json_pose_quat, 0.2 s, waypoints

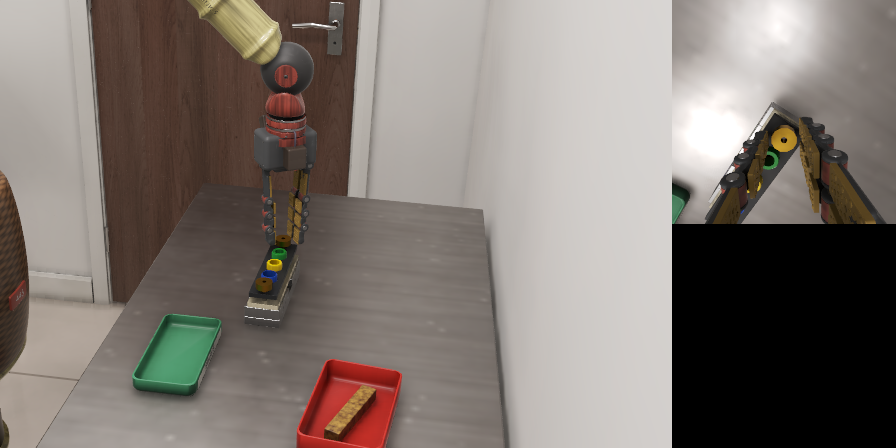R 653 56 91, 0 -1 -100, 84 54 0, 33. Camera 821 -1220 747, -6 89 -45, 99 9 5
{"arm": {"position": [0.653, 0.056, 0.091], "rotation": [0.003, 0.481, 0.876, -0.001], "gripper": 0.033}}

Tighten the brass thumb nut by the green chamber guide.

{"arm": {"rotation": [0.001, 0.230, 0.973, -0.004]}}
